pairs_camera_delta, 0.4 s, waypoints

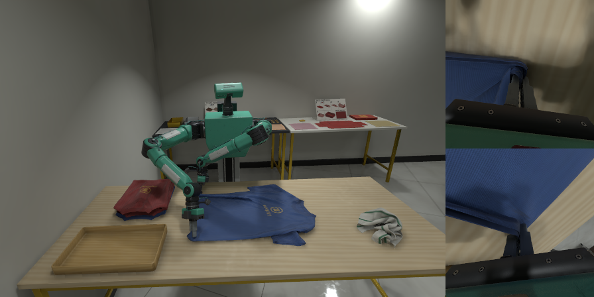R -140 409 1129, 5 99 -14, 76 -12 -63, 3. L -144 276 1485, -13 96 23, -3 -24 97, 4. Base. Camera 797, -3 -94 -35

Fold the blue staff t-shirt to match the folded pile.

R: position x=+0 y=+0 z=+0 rotation rx=+0.1 ry=+0.0 rz=+0.1 grip=+41 | L: position x=+0 y=+0 z=+0 rotation rx=-0.2 ry=+0.2 rz=+0.1 grip=+40 | base forward=+0 left=+0 turn_left=+0.0
